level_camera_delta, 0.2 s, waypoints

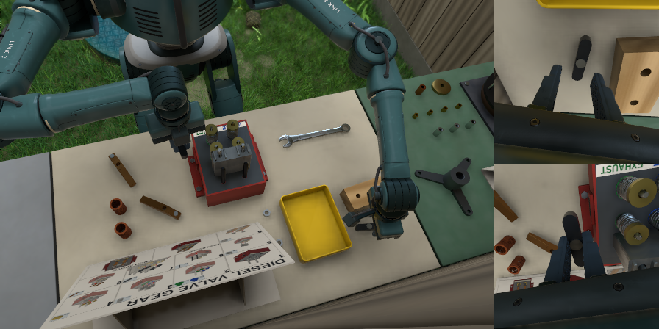R -113 720 388, -1 100 0, 94 0 35, 15. L 358 828 241, 17 98 1, -7 0 100, 38. Base. Camera 881, 5 90 43, 100 -5 0

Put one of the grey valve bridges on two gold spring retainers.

R548496523500507499492 L499500500500500500500 B500500500
